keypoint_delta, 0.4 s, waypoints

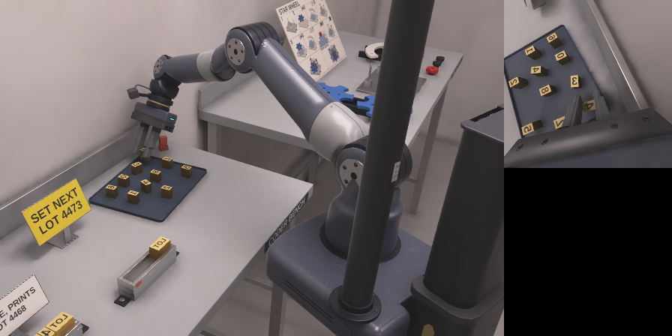R -257 698 1246, -29 85 -44, -83 0 55, 23. Base. Camera 740, 2 51 86, 100 -4 0

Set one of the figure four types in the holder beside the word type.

R510451459488500509504498498 B500500500
